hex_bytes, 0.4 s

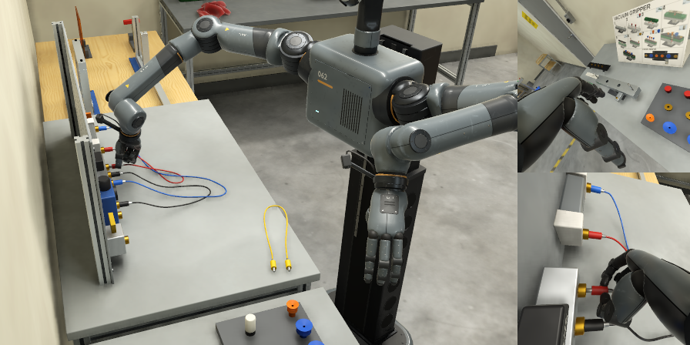R -426 1021 1597, -30 90 -33, 9 37 92, 1, tips 15 33 107, 25 56 108, 6 45 63, -14 43 57. L 240 771 897, 0 100 0, 13 0 99, 96, tips 17 13 122, 29 -106 123, 6 -107 125, -18 -107 121. Base. Camera 1075, 1 54 84, 100 -2 0

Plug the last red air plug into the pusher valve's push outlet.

8877AD83F800800800FFF80C8267E28007E07DF8008008008008008008008008008008008000008008008008008008008008008008008008008008007FD
